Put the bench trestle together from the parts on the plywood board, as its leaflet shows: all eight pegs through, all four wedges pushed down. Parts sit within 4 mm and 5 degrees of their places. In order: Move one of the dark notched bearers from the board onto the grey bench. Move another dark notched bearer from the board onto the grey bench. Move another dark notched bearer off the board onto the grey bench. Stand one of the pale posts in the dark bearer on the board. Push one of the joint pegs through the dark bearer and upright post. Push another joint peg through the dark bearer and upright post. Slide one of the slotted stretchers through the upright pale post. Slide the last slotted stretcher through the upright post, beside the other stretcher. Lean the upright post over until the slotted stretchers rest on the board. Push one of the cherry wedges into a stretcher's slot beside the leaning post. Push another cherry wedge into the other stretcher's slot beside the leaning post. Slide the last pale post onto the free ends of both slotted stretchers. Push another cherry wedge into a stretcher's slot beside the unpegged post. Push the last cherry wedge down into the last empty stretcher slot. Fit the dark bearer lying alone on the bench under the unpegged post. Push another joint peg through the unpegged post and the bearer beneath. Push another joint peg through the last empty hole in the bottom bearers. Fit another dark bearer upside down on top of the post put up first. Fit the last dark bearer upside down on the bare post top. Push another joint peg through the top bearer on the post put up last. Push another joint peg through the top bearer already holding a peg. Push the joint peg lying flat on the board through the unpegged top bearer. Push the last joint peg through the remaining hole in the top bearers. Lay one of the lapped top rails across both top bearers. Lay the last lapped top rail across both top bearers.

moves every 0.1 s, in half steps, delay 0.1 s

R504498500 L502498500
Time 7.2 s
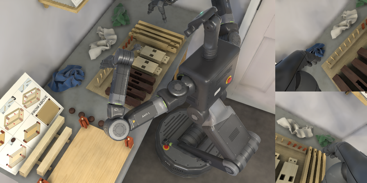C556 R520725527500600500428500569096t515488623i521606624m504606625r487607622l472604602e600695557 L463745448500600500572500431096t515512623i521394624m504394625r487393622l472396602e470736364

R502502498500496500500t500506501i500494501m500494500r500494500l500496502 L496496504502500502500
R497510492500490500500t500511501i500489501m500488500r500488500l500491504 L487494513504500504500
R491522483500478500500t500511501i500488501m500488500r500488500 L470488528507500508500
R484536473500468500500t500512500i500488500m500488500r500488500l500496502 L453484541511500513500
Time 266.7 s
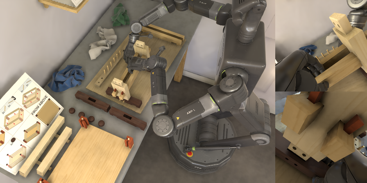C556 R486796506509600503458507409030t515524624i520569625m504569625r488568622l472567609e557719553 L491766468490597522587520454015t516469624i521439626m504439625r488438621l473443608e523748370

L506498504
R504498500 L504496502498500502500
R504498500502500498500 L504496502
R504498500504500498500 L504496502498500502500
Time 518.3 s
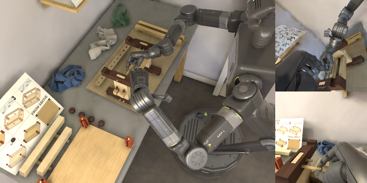C556 R482752455450569448416476549000t515539624i516557625m507545563r490543556l478542551e566732536 L497723412487590542494542409041t515481625i521426626m505425626r487425621l473423610e546736334

hold
hold
R502498498
R500498496498500500500
R500498494
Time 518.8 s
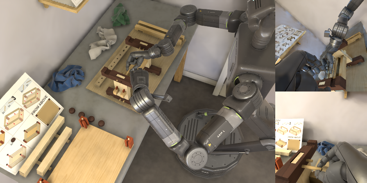C556 R482752454450570449416475549000t515539624i516557625m507545563r490543556l478542551e566732535 L497723412487590542494542409041t515481625i521426626m505425626r487425621l473423610e546736334

R498498494
R497498492
R497498492
R497498490500502500500
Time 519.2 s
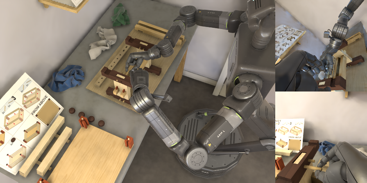C556 R481752453450569448416476549000t515539624i516557625m507545563r490543556l478542551e565733534 L497723412487590542494542409041t515481625i521426626m505425626r487425621l473423610e546736334

R497498490
R497496490
R497496492498500502500
R497498492
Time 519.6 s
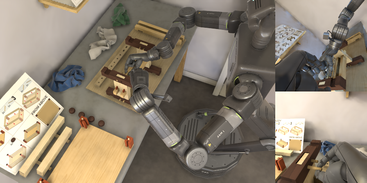C556 R480752451449569449417476550000t515539624i516557625m507545563r490543556l478542551e564733531 L497723412487590542494542409041t515481625i521426626m505425626r487425621l473423610e546736334

R497500492
R497498490e493494488
R497496490500502500500
R497496490
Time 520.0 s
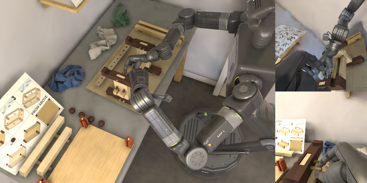C556 R478752448449569448417475550000t515539624i516557625m507545563r490543556l478542551e563732529 L497723412487590542494542409041t515481625i521426626m505425626r487425621l473423610e547736334

R497498492
R499498492498500500500
R500498494
R500498496
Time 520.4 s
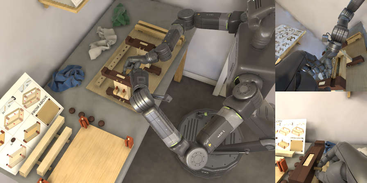C556 R478752447449568448417476551000t515539624i516557625m507545563r490543556l478542551e562733528 L497723412487590542494542409041t515481625i521426626m505425626r487425621l473423610e547736334

hold
hold
hold
Rt501504499i501495499
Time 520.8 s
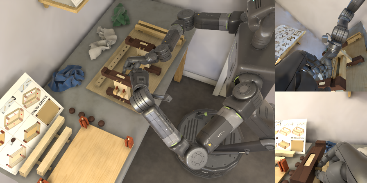C556 R477752446448568448417476551000t515539624i516557625m507545563r490543556l478542551e562733527 L497723412487590542494542409041t515481625i521426626m505425626r487425621l473423610e547736334

Rt501500500i500499500
Rt500499500i500501500
Rt500498500i500501500
Rt500498500i500502500
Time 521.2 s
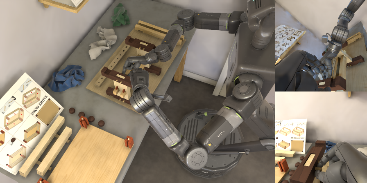C556 R477752446448568448417476551000t514538624i516559626m507545563r490543556l478542551e562733527 L497723412487590542494542409041t515481625i521426626m505425626r487425621l473423610e547736334

Rt500497500i499502500
Ri499503499
Rt501497500i500501499
hold
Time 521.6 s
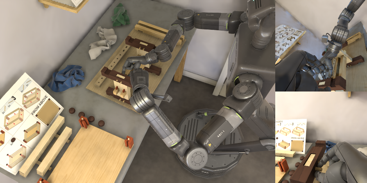C556 R477752446448568448417476551002t514536624i515561625m507545563r490543556l478542551e562733527 L497723412487590542494542409041t515481625i521426626m505425626r487425621l473423610e547736334

Ri500499500
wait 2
R504498506
R509498511
R511498519t501499500m500500501r500500501l500500501
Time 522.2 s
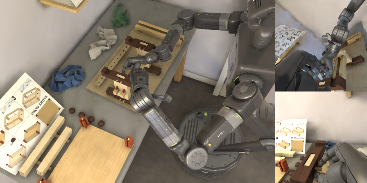C556 R478752447449568448417476551004t515534624i516561625m507545562r490543556l478542551e562733528 L497723412487590542494542409041t515481625i521426626m505425626r487425621l473423610e547736334

R514496525498500498500t500499500m500499505r500500503l501498503
R508496526495500492500m500499504r500499503l500499503
R499496522491500485500m500499507r500498506l501498505
R491494515488500477500m500500505r500499504l500499503e496476504
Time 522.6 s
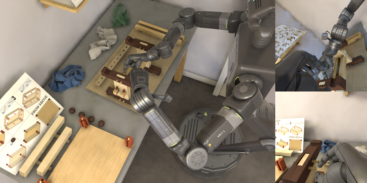C556 R479752451452569446416482551004t515533624i516561625m507544567r490541560l478540555e564733532 L497723412487590542494542409041t515481625i521426626m505425626r487425621l473423610e547736334

R487494511486500473500r500500504l500500503e492474499
R486492505486500477500m500500502r500500502l500500502e492478495
R490496499491500485500m499500502r500500502
R493494492m499500502r500500502l501500501
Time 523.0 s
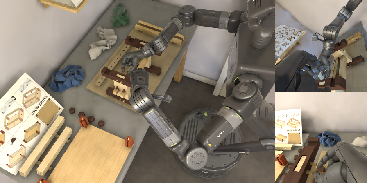C556 R476751452463571440415499552004t515533624i516561625m506544572r490541564l478539558e562729531 L497723412487590542494542409041t515481625i521426626m505425626r487425621l473423610e547736334

R495496490m500500502l501500501
Rr500499501
R504498506m500500501
R509498515
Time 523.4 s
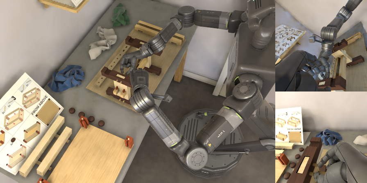C556 R476751450463571440415500552004t515533624i516560625m506544574r490540566l479539559e562728530 L497723412487590542494542409041t515481625i521426626m505425626r487425621l473423610e547736334

R511498521
R511498517
hold
R504498504
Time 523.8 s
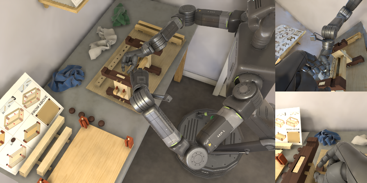C556 R477751453463571440415500552004t515533624i516560625m506544574r490540566l479539559e563729532 L497723413487590542494542409041t515481625i521426626m505425626r487425621l473423610e547736334

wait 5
R502496502
hold
hold
Rt500498501i500503501m500500501
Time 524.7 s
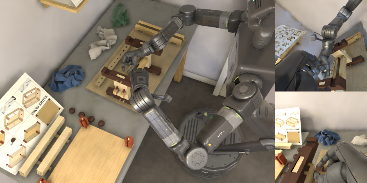C556 R477751454463571440415500552004t515533624i516560625m506544574r490540566l479539559e563729532 L497723412487590542494542409041t515481625i521426626m505425626r487425621l473423610e547736334

Rt500489503i500513503m500499510r500500503l500499501
Rt500473503i500528503m498512533r499502527l501497515
Rt500466500i503535499m497542547r497527551l499509538
Rt500467496i505530495m498555537r497559548l495542546
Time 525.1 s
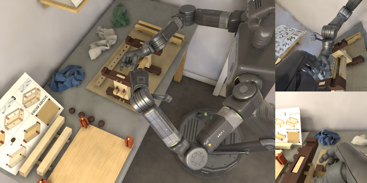C556 R477751454463571440415500552050t515508627i516589628m504557610r489543597l480537579e563729532 L497723412487590542494542409041t515481625i521426626m505425626r487425621l473423610e547736334

Ri505517496m500543515r499557526l492567524
Rm501522501r500538504l492553502
Rm500512499r500516498l498525493
Rm500507500l500507497
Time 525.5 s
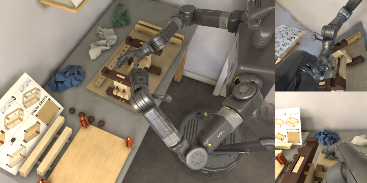C556 R477751454463571440415500552096t515488623i521605625m504603625r487604622l471602603e563729532 L497723412487590542494542409041t515481625i521426626m505425626r487425621l473423610e547736334

R507494510500498500500t500505501i500494501m500491500r500496499l502493503
R512488523504492502500t500511501i500488501m500488500r500489500
R519474547508484503500t500514501i500490500m500488500r500488500l500490504
R529460570514474503500t500513500i500494499m500489500r500488500l499491502e539462568
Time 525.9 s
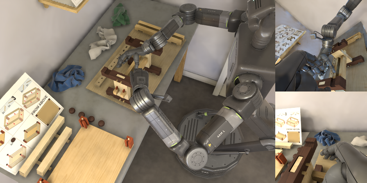C556 R479749458465573441412497548079t515499624i521593626m504593625r487595622l473591608e566727537 L497723412487590542494542409041t515481625i521426626m505425626r487425621l473423610e547736334

R538448594518466505500t500512500i500493499m500488500r500488500l499489501e554448585
R546444609522460504500t500512500i500489500m500488500r500488500l500492499e568446590
R550448619524456506500t500512500i500489500m500488500r500488500l500495498e578452585
R552454623524452506500t500511500i500488500m500488500r500488500l500493499
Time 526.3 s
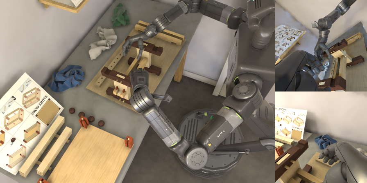C556 R487740477477580444403489524051t515514624i521582626m504578625r487580622l473579609e578718554 L497723413487590542494542409041t515481625i521426626m505425626r487425621l473423610e547736334

R553470627526452506500t500510500i500488500m500495500r500495500l500495500
R553482627526450506500t500502500i500495500m500496500r500495500l500495500
R553490629526450506500t500503500i500496500r500497500
R555496629526450506500
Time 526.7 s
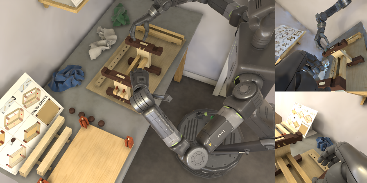C556 R497736503490588454402484489035t515521625i521572626m504571625r487572622l473573609e593715565 L497723412487590542494542409041t515481625i521426626m505425626r487425621l473423610e547736333

R557498628528450506500t501510498i500493499m500497499
R557498626528448506500t500502500i500498500m500499500
R554504623526450506500t500499500i500501500e531498514
R552518617524452506500m500501500e525500510
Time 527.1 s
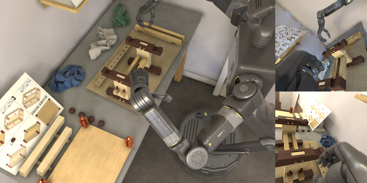C556 R508736528499595469412484454028t515526624i521569625m504569625r487571622l473572609e602716569 L497723413487590542494542409041t515481625i521426626m505425626r487425621l473423610e547736334

R547542605524458506500m500501500e521506509
R542568591522462504500
R538592582520468503500 L502498500
R533606574516470503500
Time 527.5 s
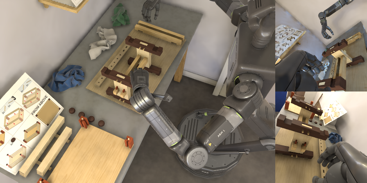C556 R516748548501599483428489432031t515524624i521570625m504570625r487571622l473572609e606719571 L497723413487590542494542409041t515481625i521426626m505425626r487425621l473423610e547736334

R533616570516472503500
R533618566516474503500
R530612564516474503500e504526496
R528602558514476503500
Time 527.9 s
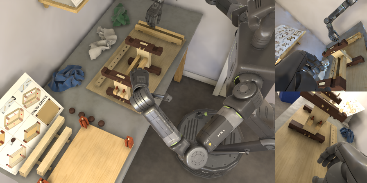C556 R522772562501600494442496419031t515524624i521570625m504570625r487571622l473572609e608726570 L497723413487590542494542409041t515481625i521426626m505425626r487425621l473423610e546736334

R523582547510480503500
R518560533508486503500
R509532519506492502500
R505512508
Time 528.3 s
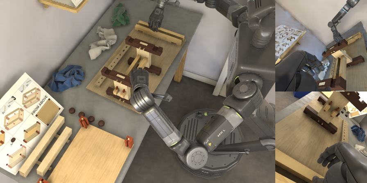C556 R525785570500600499451499413031t515524624i521570625m504570625r487571622l473572609e607729569 L497723413487590542494542409041t515481625i521426626m505425626r487425621l473423610e546736334

hold
hold
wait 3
R500496496
hold
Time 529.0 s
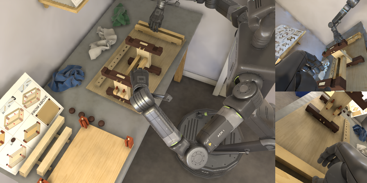C556 R526785570500600500451500413031t515524624i521570625m504570625r487571622l473572609e607730569 L497723413487590542494542409041t515481625i521426626m505425626r487425621l473423610e546736334

hold
hold
R502506498
R502514498
R502524498
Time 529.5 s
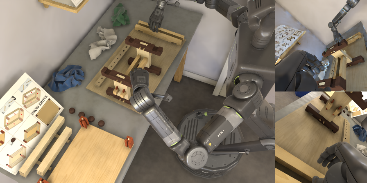C556 R525786569500600500451500413031t515524624i521570625m504570625r487571622l473572609e607730569 L497723413487590542494542409041t515481625i521426626m505425626r487425621l473423610e546736334

R502530500
R502532500
R502530500
R502522498500498502500
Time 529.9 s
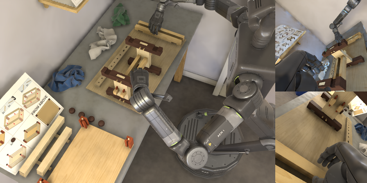C556 R525792569500600500451500413031t515524624i521570625m504570625r487571622l473572609e606733568 L497723413487590542494542409041t515481625i521426626m505425626r487425621l473423610e546736334

R502518498
R502512500
R500506500
R502502500
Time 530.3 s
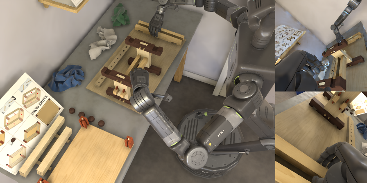C556 R525796569499600500452499413031t515524624i521570625m504570625r487571622l473572609e605734568 L497723413487590542494542409041t515481625i521426626m505425626r487425621l473423610e546736334

hold
hold
Rt500498501
hold
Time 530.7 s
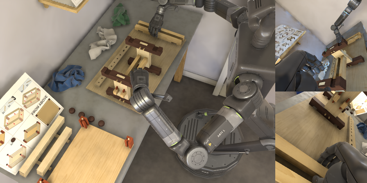C556 R525796569499600500452500413030t515525624i521570625m504570625r487571622l473572609e605734568 L497723413487590542494542409041t515481625i521426626m505425626r487425621l473423610e546736334

hold
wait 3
Rt500506500i500495500m500495500r500495500l500495500
hold
R502498500t500507499i500495500m500495500r500495500l500495500
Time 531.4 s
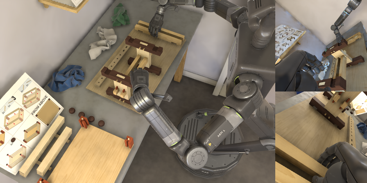C556 R526796569500600500452500413024t515527625i521566625m504566625r487567622l473568609e605734568 L497723413487590542494542409041t515481625i521426626m505425626r487425621l473423610e546736334

Rt500501499i500495500m500495500r500495500l500495500
Rt500505499i500498500m500499500r500494500l500495500
Rt501513497i500495499m500498499r500498499
Rt502522494i500493497m500497498r500497499
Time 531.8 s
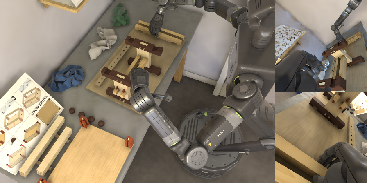C556 R526796569499600500452500413022t515528625i521564626m504565625r487564622l472563609e605734568 L497723413487590542494542409041t515481625i521426626m505425626r487425621l473423610e546736334

Rt502523493i500491497m500496498
Ri500489497m500494498l500499500
hold
Rl500499500
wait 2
R502490500 L502484498
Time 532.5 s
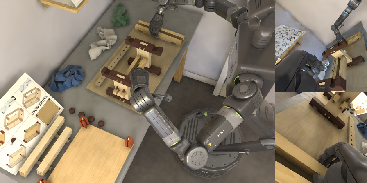C556 R525796569499600500452500412020t515530625i521564626m504565625r487564622l472561609e605734568 L497723413487590542494542409041t515481625i521426626m505425626r487425621l473423610e546736334

R502478500 L502468498
R502458500 L502444500
R500442498500502500500 L504432500
R495426490500508500500e513468511 L502436498
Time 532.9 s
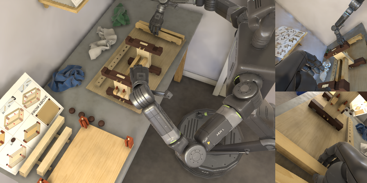C556 R526790570499600500451500413020t516530625i521565626m504564625r487563622l472561609e607732569 L497714413487590542494542409041t515481625i521426626m505425626r487425621l473423610e543732336

R491412481500518498500e515460515 L502452498
R482398467500530498500 L502476498
R473390454500542498500
R464382442500550498500 L502496498
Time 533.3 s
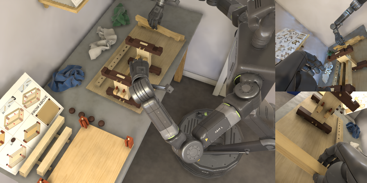C556 R522772564501600500436501423020t516530625i521565626m504564625r487563622l472561609e610725571 L497708413487590542494542409041t515481625i521426626m505425626r487425621l473423610e541729338

R462380436500556498500t500521493i499488496r501496499
R459376433500560498500 L502498498
R459378433500562500500e476450496
R459384431500560498500e461446489
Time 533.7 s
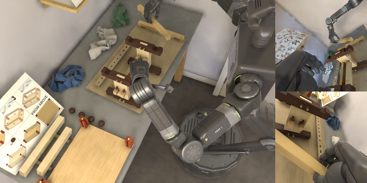C556 R514749552502600500412502453020t516530625i521565626m504564625r488563622l472561609e608716572 L497708413487590542494542409041t515481625i521426626m505425626r487425621l473423610e541729338

R457394425500560498500
R450418415500560498500
R441442404500558498500
R435468392500558498500
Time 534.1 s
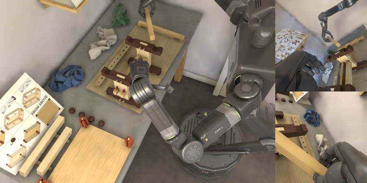C556 R504732536504600499400504491020t516530625i521565626m504564625r488563622l472561609e596707566 L497708413487590542494542409041t515481625i521426626m505425626r487425621l473423610e541729338

R428484385500556498500
R428494381500554498500t499521493e392466413
R426496379500550498500e391464395
R428496381500542500500e400470385 Le502494496
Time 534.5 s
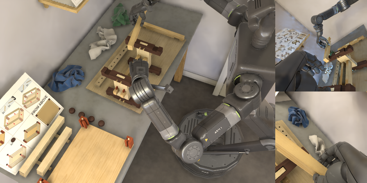C556 R490731513505600497404506527020t516530625i521564626m504564625r488563622l472561609e575701550 L497708413487590542494542409041t515481625i521426626m505425626r487425621l473423610e541729338

R428496381500530500500e411478378
R430496382500516502500 L504496500500500500500
R432500388500508500500
R441508404500502500500
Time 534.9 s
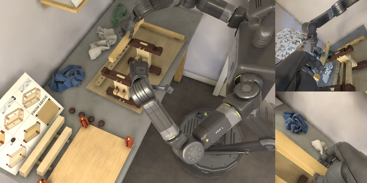C556 R475731489505600497409506541020t516530625i521564626m504564625r488563622l472561609e560697525 L497708412487590542494542409041t515481625i521426626m505425626r487425621l473423610e542728337

R453514423
R471524452498498498500
R484528475
R495526492498500498500
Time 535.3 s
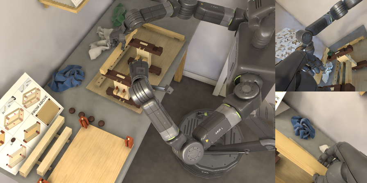C556 R468735477507600496409508541020t516530625i521564626m504564625r488563622l472561609e555699510 L497708412487590542494542409041t515481625i521426626m505425626r487425621l473423610e541728337

R500520500498500498500
R502508502t498521493m501495498
hold
hold
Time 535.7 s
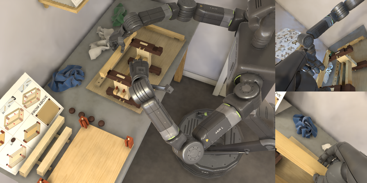C556 R468738477508600495409509541020t515530625i521564626m504564625r488563622l472561609e554701510 L497708412487590542494542409041t515481625i521426626m505425626r487425621l473423610e541728337

hold
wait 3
R504496504
hold
R504496504
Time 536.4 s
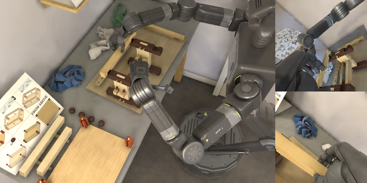C556 R468738477508600495409509541020t515530625i521564626m504564625r488563622l472561609e554701510 L497708412487590542494542409041t515481625i521426626m505425626r487425621l473423610e542728337

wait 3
R504498502
R504500502502502500500
R504502500
R504504498502502502500
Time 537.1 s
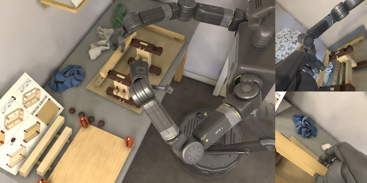C556 R468738477508600496409509541020t515530625i521564626m504564625r488563622l472561609e554701510 L497708412487590542494542409041t515481625i521426626m505425626r487425621l473423610e542728337

R504506500502502502500
R504506500502504502500
R504506500
R502506500
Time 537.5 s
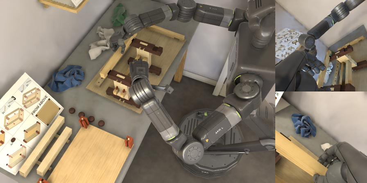C556 R468740477507600497410507543020t515530625i521564626m504564625r488563622l472561609e554702510 L497708412487590542494542409041t515481625i521426626m505425626r487425621l473423610e542728337

R502504502t499520493r500495498
R500500504
hold
R500496504
